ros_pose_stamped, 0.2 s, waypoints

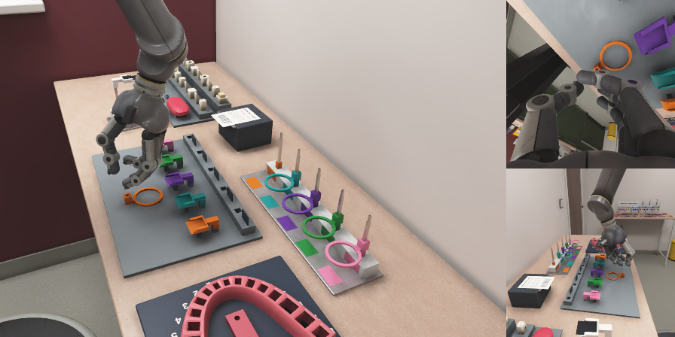R 388 183 955, -29 -25 -92, 95 -16 -26, 25, tips 0 -25 176, 30 -12 158, 0 23 178, -30 24 178. Base. Camera 722 -516 1463, -8 83 -56, 99 12 4
pose: {position: {x: 0.3876, y: 0.1834, z: 0.9553}, orientation: {x: -0.738, y: -0.647, z: 0.194, w: 0.003}}
gripper: {position: 0.0246}
thumb: {thumb_x: 0.0000, thumb_y: -0.0248, thumb_z: 0.1760}
index: {index_x: 0.0303, index_y: -0.0120, index_z: 0.1578}
middle: {middle_x: 0.0000, middle_y: 0.0230, middle_z: 0.1777}
ring: {ring_x: -0.0303, ring_y: 0.0244, ring_z: 0.1780}
base: {forward: 0.0000, left: 0.0000, turn_left: 0.000}

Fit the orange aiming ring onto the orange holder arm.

pose: {position: {x: 0.3879, y: 0.1830, z: 0.9546}, orientation: {x: -0.851, y: -0.488, z: 0.190, w: -0.038}}
gripper: {position: 0.0251}
thumb: {thumb_x: 0.0000, thumb_y: -0.0254, thumb_z: 0.1761}
index: {index_x: 0.0303, index_y: -0.0125, index_z: 0.1581}
middle: {middle_x: 0.0000, middle_y: 0.0229, middle_z: 0.1778}
ring: {ring_x: -0.0303, ring_y: 0.0236, ring_z: 0.1773}
base: {forward: 0.0007, left: 0.0000, turn_left: 0.001}
